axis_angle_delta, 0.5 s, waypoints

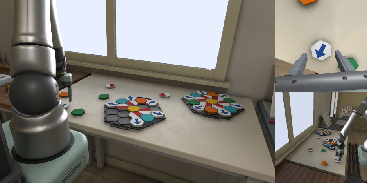R 358 219 888, 0 0 -100, 49 -87 0, 68. Base. Camera -302 -412 1295, 86 33 -39, 37 -93 3

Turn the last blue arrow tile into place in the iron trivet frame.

position: 0.0 0.0 -3.0; rotation: 0.67 0.20 0.71 0.1
base: 0.0 0.0 0.0
